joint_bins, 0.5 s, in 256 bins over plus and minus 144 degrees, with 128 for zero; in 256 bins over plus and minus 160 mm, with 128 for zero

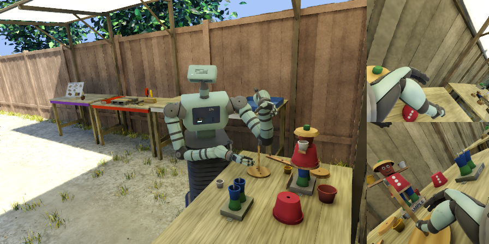R joints 29 -3 -52 95 -13 -34 122, 427 224 82, 9 97 -21, 100 -9 0, 32, tips 13 17 104, 18 61 105, 3 62 105. L joints 54 28 16 129 62 -113 129, 577 240 411, 68 -68 -26, -71 -71 0, 66, tips 13 0 104, 18 -78 105, 3 -78 105. Torso joints 161. Base. Camera 1710 -148 728, -96 -1 -28, 2 100 -8

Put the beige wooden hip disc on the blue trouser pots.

132 124 126 120 120 130 137 101 128 128 128 128 128 128 128 128 128 128 128 128 128 128 128 128 208 128 128 128 128 128 128 128 128 128 128 128 128 128
